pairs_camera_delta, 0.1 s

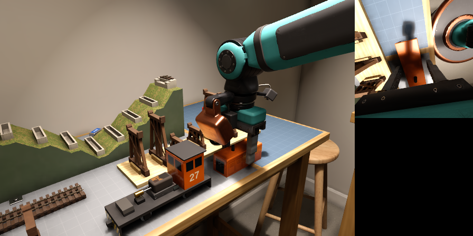R 146 83 605, 5 93 37, 59 27 -76, 64. Camera 341, -5 -93 -37

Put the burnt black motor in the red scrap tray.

position x=+0 y=-6 z=-2
